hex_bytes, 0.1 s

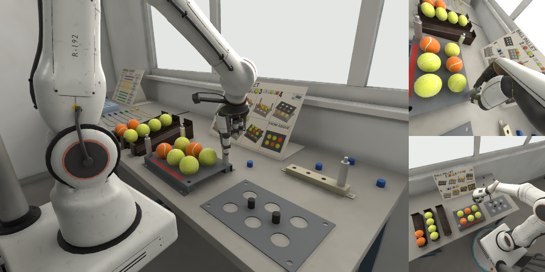R 58 338 744, 0 100 0, -4 0 100, 6, tips 21 47 176, 22 86 178, 9 64 89, -15 61 80, -31 59 72. Base. Camera 436, -2 37 93, 100 4 0

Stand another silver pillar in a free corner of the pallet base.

800800800800800800F177FC7ED802800800800800800800800800800800800800800800800
